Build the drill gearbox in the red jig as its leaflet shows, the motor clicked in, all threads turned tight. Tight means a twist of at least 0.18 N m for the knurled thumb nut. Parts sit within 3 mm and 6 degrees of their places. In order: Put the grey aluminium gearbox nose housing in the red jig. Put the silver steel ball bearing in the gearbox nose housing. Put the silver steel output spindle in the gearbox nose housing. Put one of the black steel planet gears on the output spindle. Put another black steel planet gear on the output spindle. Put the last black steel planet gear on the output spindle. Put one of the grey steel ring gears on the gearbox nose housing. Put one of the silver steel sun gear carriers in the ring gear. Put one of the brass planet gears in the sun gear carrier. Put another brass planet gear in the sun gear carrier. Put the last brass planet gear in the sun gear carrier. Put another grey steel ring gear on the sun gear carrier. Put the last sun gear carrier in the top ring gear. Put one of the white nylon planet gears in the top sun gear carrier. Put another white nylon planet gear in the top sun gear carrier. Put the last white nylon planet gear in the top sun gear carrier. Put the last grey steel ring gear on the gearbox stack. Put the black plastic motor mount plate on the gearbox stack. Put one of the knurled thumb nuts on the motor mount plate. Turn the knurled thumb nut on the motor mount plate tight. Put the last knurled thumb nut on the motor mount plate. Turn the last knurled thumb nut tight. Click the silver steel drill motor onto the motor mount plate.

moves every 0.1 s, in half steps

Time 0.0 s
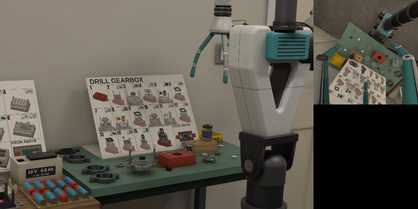C510 R555551680500600500419500442175t500404700i583548700m417548700e642462678

R500498497
B500501504
B500505513
B500510526
B500515539
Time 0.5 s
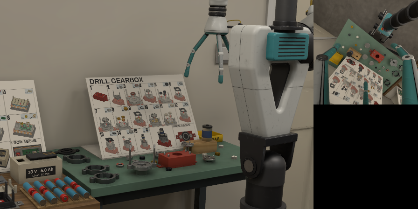C510 R548551678499600499422499438175t500404700i583548700m417548700e636462679

B499520550
B499523559
B499526567
B499527572
B498528575
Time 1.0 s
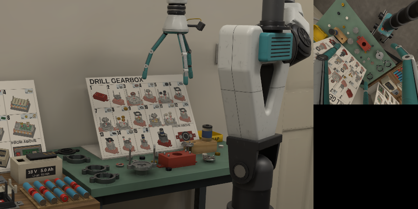C510 R511551658500600500439500421175t500404700i583548700m417548700e599461681

B498528576
B498527574
B498525569
B499523562
B500520553
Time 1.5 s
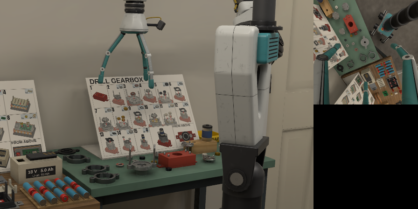C510 R481551629500600500462500408175t500404700i583548700m417548700e560462674

B500516542
R503498500 B499512531
B499507518
hold
hold
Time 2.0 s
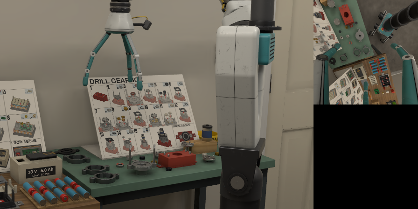C510 R474551618500600500469500405175t500404700i583548700m417548700e546462669

hold
hold
hold
hold
R504494496500496500500t500504500i496498500m504498500
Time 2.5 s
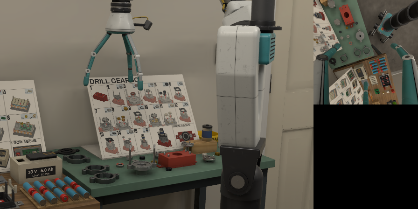C510 R474551619500600500469500405175t500404700i583548700m417548700e546462669

R509490502500494500500t500510500i492495500m509495500
R513490507500490500500t500512500i490494500m510494500
R516494509500488500500t500511500i490495500m509494500
R520506511500482500500t500511500i490495500m509495500
R523516513501478501500t500511500i491495500m510495500
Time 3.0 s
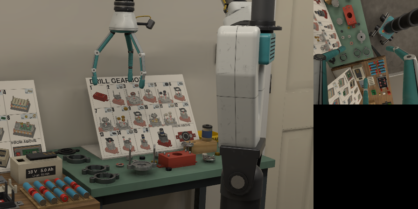C510 R477551621500600499478499402142t500423700i567539700m432539700e548463671

R528526517501474501500t500511500i491494500m510495500
R529530519500474500500t500511500i491494500m510494500
R529532519501474499500t500511500i491494500m509494500
R528532517501474499500t500511500i490495500m510494500
R528534517500474500500t500511500i490495500m510494500
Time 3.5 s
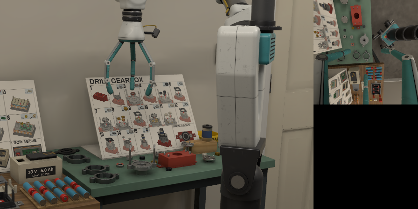C510 R482557626500600500498500400107t500441700i552530700m448530700e553469676

R528538517500474500500t500511500i490495500m510494500e528546529
R529540519500474500500t500510500i490494500m509495500e528550529
R529544519501474501500t500505500i494496500e528550526
R528550517501474501500t500501500i499499500m501500500e525550523
R526558516503476500500t500502500i498499500m502499500
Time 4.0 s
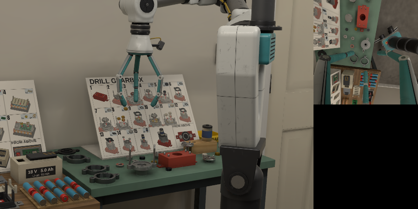C510 R488568630500600500517500401085t500451700i542524700m458524700e559478681

R523564516501478499500t500509499i490494499m510494499
R520568513500480500500t500501500i499499500m501499500
R517568511500484500500m498501500
R514568505500488500500
R510562504500492500500
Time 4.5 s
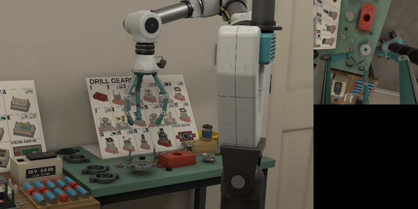C510 R492583633500600500530500404081t500453700i541523700m459523700e560486684

R507556501500494500500e499530510
R504544501e500526508
R504536498501498501500e497522506
R503526497
R501518496
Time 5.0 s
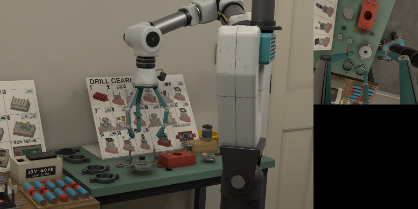C510 R493592634500600500532500405082t500453700i541523700m459524700e558489685

R500510497
R500508497
hold
hold
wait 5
R503496497
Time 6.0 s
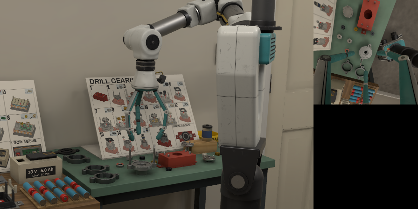C510 R493593634500600500532500405082t500453700i541523700m459524700e557489685

hold
hold
R501496496
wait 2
R500518497
R501540499
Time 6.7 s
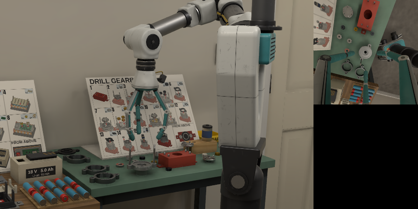C510 R493594634500600500532500405082t500453700i541523700m459524700e557489685

R500560500
R500568500
R499572499
R500572497500498500500
R501562499e477526504
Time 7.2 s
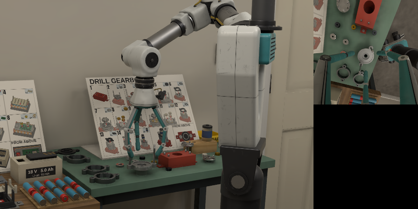C510 R492608634500600500532500405082t500453700i541523700m459524700e550492685

R501548499
R501532499
R501518496
R501508496
R500502497
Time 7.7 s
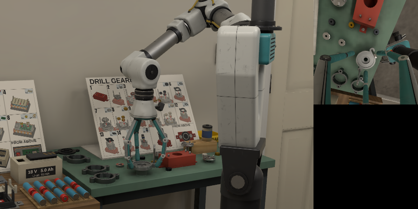C510 R492616634500600500533500405082t500453700i541523700m459524700e546494685

hold
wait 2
Rt500506500i495497500m505497500
R501500499t500511500i490495500m510494500
Rt500504499i495497499m505497499
Rt500509498i488493498m512493498
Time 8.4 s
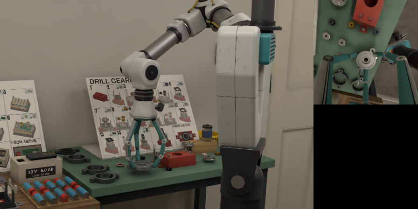C510 R492616634500600500533500405065t500461700i534519700m466520700e546495685

Rt500503500i497498500m501500500
Rt500504500i494497500m505497500
Rt500510499i487493498m513493498
Rt500516496i479488494m522488494
hold
R503494500m521488495
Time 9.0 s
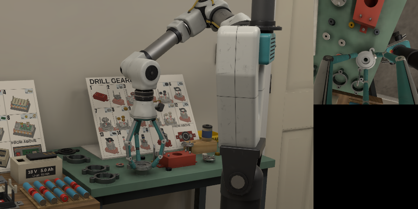C510 R492616635500600500532500405060t500464699i531517699m468519699e546495685

R512476505500498500500m520487495
R525456517500494500500
R545440536500490500500i480490495
R564432554500484500500
R573436559500482500500
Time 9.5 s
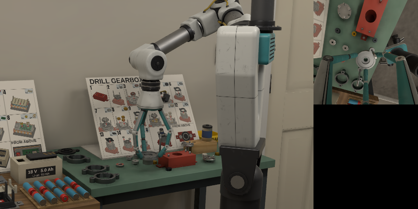C510 R499608641500600500537500407060t500464698i531518699m468519699e564498688

R570442557500482500500
R567450551501482499500e651700479
R567450554501482499500e621702457
R569456555503482497500e597664448
R558470546503488497500e570612453
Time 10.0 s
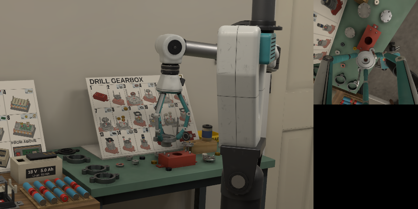C510 R513597653499600499550500413060t500464698i531518699m468519699e596536683

R541488530503492497500e547562467
R519500515e526524483
R507506504e515504492
Re508500497
hold
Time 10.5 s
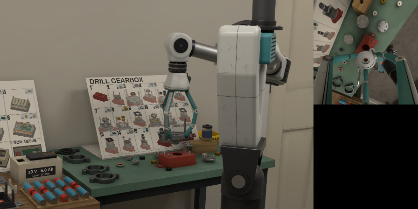C510 R518597657500600500553500415060t500464698i531518699m468519699e602542680

hold
hold
hold
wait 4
R504504504507500498500
R507510510514502497500
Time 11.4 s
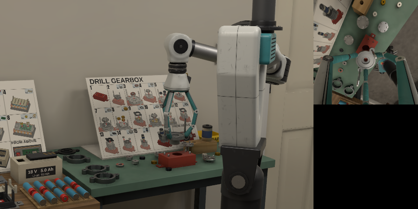C510 R519597658501600502553501415060t500464698i531518699m468519699e602542680

R513522515523502496500
R513530518527502495500
R512536514521502495500
R507536507
R503528500506502500500
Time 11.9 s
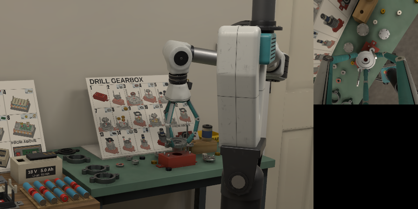C510 R521605662504599516552511415060t500464698i531518699m468519699e601540681

R503520497
R500510497
R498506496
R500504494
R500500492
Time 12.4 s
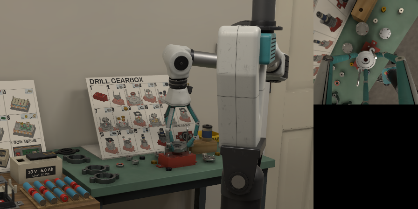C510 R521607662504599516551512415060t500464698i531518699m468519699e601540680

R500498492
R497498492
R498498496493498502500
R501498501486498503500t500514498i479490495m521487494
R503498506482500505500
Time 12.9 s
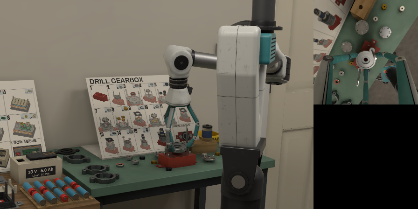C510 R521608662503599512552508415060t500464699i531518699m468519699e602542679

R503498506482500505500
R502498507482500505500
R502500507482500505500
R502502507
hold
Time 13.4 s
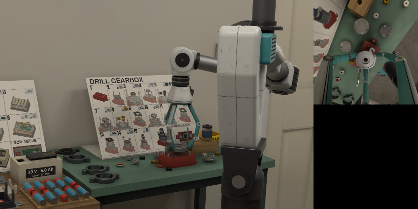C510 R521608663500600499551500414060t500464699i530518699m468518699e608549674

R500500500
hold
hold
R500512497e507500495
R500524497501498501500
R500524497
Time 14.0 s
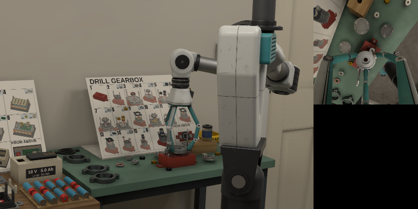C510 R521611663500600500552500414060t500464699i530518699m468519699e609549674

hold
hold
R500498497
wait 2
Rt500507499i490494498m511493498
Rt500501500i500500501m500500501
Rt500499500i501501500m499500500
Rt500498500i501501500m499501500
Rt500498500i501501500m499501500
Rt500497500i502501500m498501500
